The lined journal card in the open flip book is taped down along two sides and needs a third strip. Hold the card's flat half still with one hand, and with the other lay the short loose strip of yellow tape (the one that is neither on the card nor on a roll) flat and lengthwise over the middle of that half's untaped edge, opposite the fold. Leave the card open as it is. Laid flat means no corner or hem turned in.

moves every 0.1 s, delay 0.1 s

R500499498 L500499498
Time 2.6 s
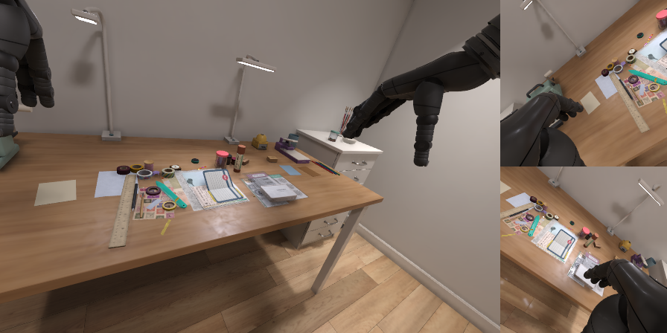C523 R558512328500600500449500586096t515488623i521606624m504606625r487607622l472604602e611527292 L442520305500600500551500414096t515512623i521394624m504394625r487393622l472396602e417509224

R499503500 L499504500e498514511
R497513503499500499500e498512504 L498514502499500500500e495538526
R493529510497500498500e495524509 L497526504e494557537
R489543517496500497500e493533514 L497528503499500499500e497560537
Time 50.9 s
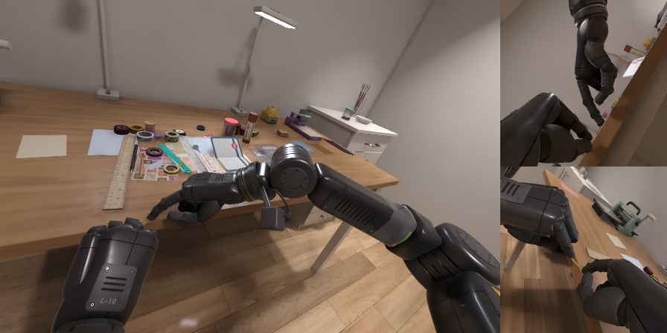C528 R491576317478597502403477509000t533578594i529610622m506540564r490537559l478538555e600549302 L472572304457548576483579440000t511458625i517447626m506455563r490457556l478458551e411572233

R500501500
R501498501
R502494502i497494502
R503489505i498495501
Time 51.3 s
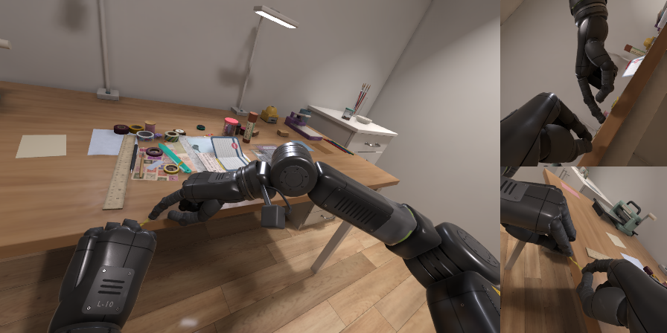C528 R491575318479598502403479509000t533578594i527606623m506540564r490537559l478538555e600549302 L472572303457549576483578440000t511458625i517448626m506455563r490457556l478458551e411572233

R503487508i499496501 L500498499
R502491505i501504499
R500496501i502506498
hold
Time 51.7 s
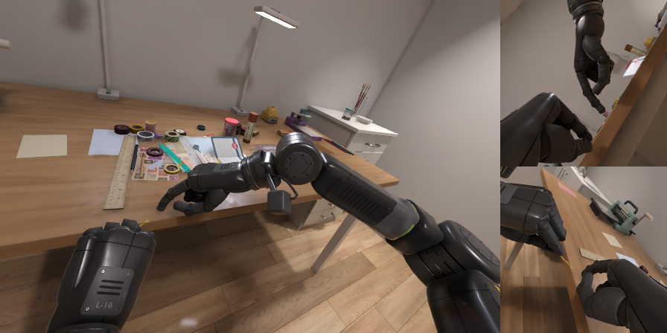C528 R492572320479598502403479510000t533578594i528607623m506540564r490537559l478538555e600548302 L472572303457549576483578440000t511458625i517448626m506455563r490457556l478458551e411572233

hold
R501498500e500497500
R505491507500502500500 L500496499
R510484516500504500500 L500492499
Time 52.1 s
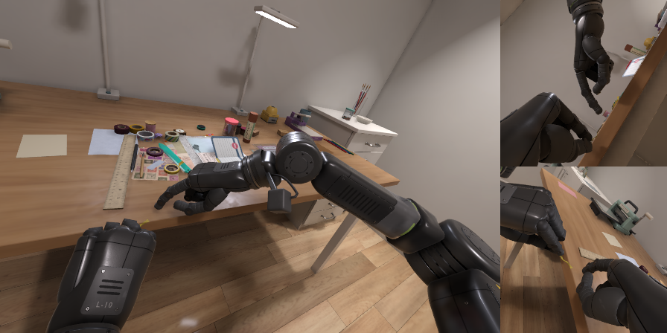C528 R493570321479598502403479511000t533578594i528609621m506540564r490537559l478538555e600546302 L472571303457549576483578440000t511458625i517448626m506455563r490457556l478458551e411571233

R516481526500506500500 L500487499
R521482535500507501500 L501484501
R526485542501509501500 L505485508500502500500e501489504
R528489545501510500500 L509489516499504501500
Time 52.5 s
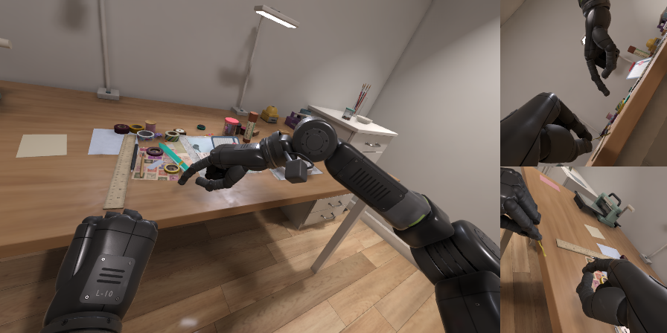C528 R501563336479598504404478520000t533578594i528609621m506540564r490537559l478538555e602546301 L473566304458549576482578440000t511458625i517448626m506455563r490457556l478458551e412568234

R528493547501511500500 L514490524498507502500
R528498546500510501500e500500500 L517489531497509502500
R528502546500510501500 L521488538497510502500
R529503547501510501500 L524486542497511503500e514483513
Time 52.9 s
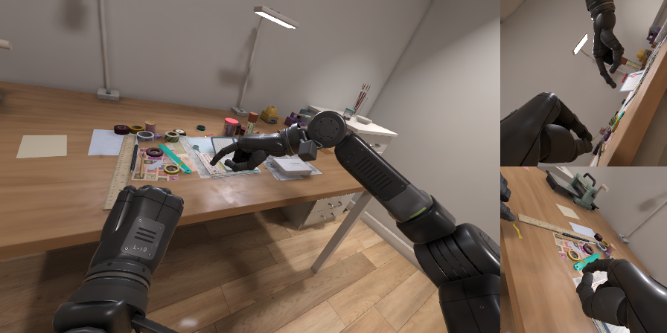C528 R513563356478597507409477534000t533578594i528609621m506540564r490537559l478538555e603546300 L479563317465551579474575440000t511458625i517448626m506455563r490457556l478458551e415564238

R528506546501510500500 L525489543496512503500e516483515
R526507544501510500500 L524490544496512503500e517484514
R523507538501509500500 L524493544496512503500e520487514
R520505533501508500500 L525493543497512503500e523487514
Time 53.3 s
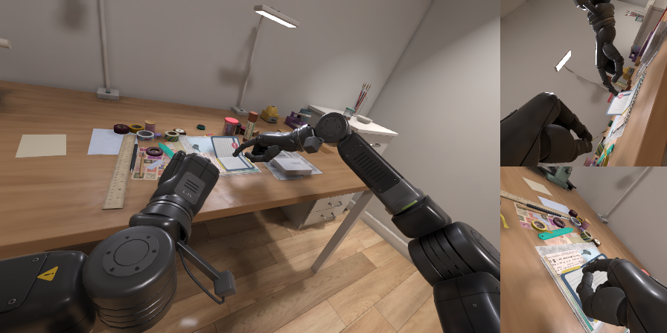C528 R524566374479597510414477546000t533578594i528609621m506540564r490537559l478538555e601547301 L490559336475554580460570440000t511458625i517448626m506455563r490457556l478458551e423556244

R516504526501506500500 L525497543497512503500e527489515
R511503518501504500500 L525500544497512503500e530489515
R506501508 L524502543497512503500
R502499502501501500500 L523503541497512503500
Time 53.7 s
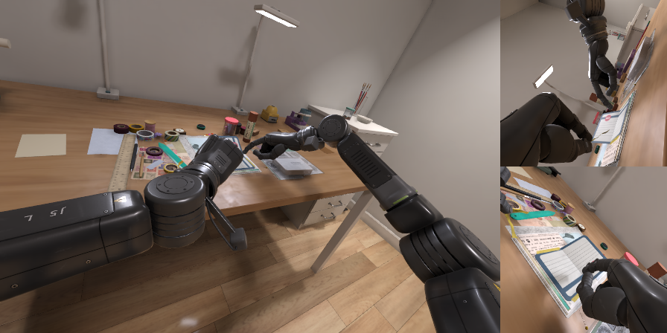C528 R529567383480597512417476551000t533578594i528609621m506540564r490537559l478538555e598547302 L501559354486558580448565445000t511458625i517448626m506455563r490457556l478458551e435550250

L520503536497510503500
L517503530498509502500
L513503523498507502500
L509501516499504501500
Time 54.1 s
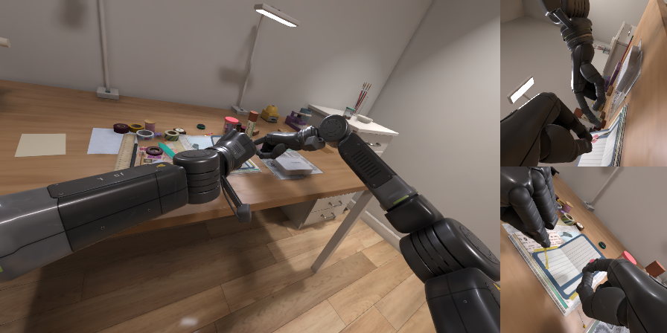C528 R529567383480597513418476551000t533578594i528609621m506540564r490537559l478538555e598547302 L508561368494561579439560449000t511458625i517448626m506455563r490457556l478458551e449545254

L504499508500502500500
L501499501
hold
hold
